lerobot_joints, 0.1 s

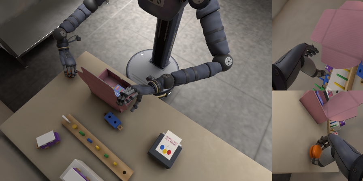R joints 38 32 -30 73 74 -58 -76, 652 -214 24, 42 1 -91, 22 97 11, 49, tips 15 15 125, 21 78 126, 4 80 126, -12 72 121, -27 74 109. L joints 29 51 -41 102 -57 -14 76, 662 241 199, 92 1 -39, -31 62 -72, 70, tips 15 -4 125, 21 -89 125, 4 -89 125, -12 -89 122, -27 -90 109. Torso joints 652. Base. Camera 863 446 898, -37 -27 -89, -61 79 1
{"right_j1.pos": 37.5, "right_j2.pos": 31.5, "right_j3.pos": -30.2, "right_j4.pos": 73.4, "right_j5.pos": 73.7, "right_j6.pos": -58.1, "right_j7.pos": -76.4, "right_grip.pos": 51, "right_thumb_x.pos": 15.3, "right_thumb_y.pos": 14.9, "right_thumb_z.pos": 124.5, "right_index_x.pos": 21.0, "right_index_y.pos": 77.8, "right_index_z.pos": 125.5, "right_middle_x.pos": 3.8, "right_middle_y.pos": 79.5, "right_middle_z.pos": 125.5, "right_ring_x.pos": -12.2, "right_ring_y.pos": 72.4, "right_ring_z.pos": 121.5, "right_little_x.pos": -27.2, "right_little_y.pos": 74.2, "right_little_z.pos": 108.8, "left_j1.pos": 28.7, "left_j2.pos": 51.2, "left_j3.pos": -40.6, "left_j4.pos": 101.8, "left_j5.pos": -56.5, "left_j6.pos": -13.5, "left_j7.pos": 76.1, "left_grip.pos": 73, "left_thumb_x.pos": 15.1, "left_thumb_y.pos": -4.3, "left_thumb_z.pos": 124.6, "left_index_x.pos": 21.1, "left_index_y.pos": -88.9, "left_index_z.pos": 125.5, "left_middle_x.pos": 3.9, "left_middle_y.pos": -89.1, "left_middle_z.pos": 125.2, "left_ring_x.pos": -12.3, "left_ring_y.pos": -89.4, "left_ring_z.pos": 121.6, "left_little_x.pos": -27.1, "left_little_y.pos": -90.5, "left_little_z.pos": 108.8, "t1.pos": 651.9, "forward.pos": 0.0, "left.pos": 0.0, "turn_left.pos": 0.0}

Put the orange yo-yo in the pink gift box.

{"right_j1.pos": 37.6, "right_j2.pos": 31.5, "right_j3.pos": -30.2, "right_j4.pos": 73.4, "right_j5.pos": 73.7, "right_j6.pos": -58.1, "right_j7.pos": -76.4, "right_grip.pos": 35, "right_thumb_x.pos": 16.0, "right_thumb_y.pos": 31.2, "right_thumb_z.pos": 122.1, "right_index_x.pos": 20.3, "right_index_y.pos": 68.4, "right_index_z.pos": 124.4, "right_middle_x.pos": 4.5, "right_middle_y.pos": 71.1, "right_middle_z.pos": 124.2, "right_ring_x.pos": -12.2, "right_ring_y.pos": 71.8, "right_ring_z.pos": 121.5, "right_little_x.pos": -27.1, "right_little_y.pos": 73.6, "right_little_z.pos": 108.8, "left_j1.pos": 28.6, "left_j2.pos": 51.2, "left_j3.pos": -40.6, "left_j4.pos": 101.8, "left_j5.pos": -56.6, "left_j6.pos": -13.5, "left_j7.pos": 76.2, "left_grip.pos": 73, "left_thumb_x.pos": 15.1, "left_thumb_y.pos": -4.0, "left_thumb_z.pos": 124.6, "left_index_x.pos": 21.1, "left_index_y.pos": -88.2, "left_index_z.pos": 125.5, "left_middle_x.pos": 3.9, "left_middle_y.pos": -88.6, "left_middle_z.pos": 125.2, "left_ring_x.pos": -12.3, "left_ring_y.pos": -88.7, "left_ring_z.pos": 121.6, "left_little_x.pos": -27.4, "left_little_y.pos": -91.2, "left_little_z.pos": 108.9, "t1.pos": 651.9, "forward.pos": 0.2, "left.pos": 0.0, "turn_left.pos": 0.0}
